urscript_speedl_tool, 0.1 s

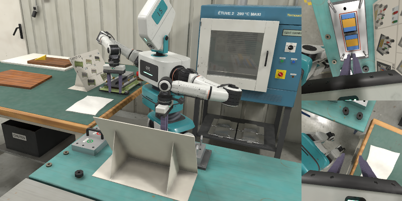R -219 556 1568, 0 100 0, -98 0 19, 57. L 74 630 1146, 1 100 0, -37 0 -93, 9. Base. Camera 1622, 1 37 93, 100 -1 0

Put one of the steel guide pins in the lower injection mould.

speedl(in_tool([0.000, 0.000, 0.000, 0.00, 0.00, 0.00]), a=5) # right
rq_move(141) # right
speedl(in_tool([0.000, 0.001, 0.064, 0.00, 0.00, 0.00]), a=5) # left
rq_move(254) # left
set_base([0.000, 0.000, 0.00])
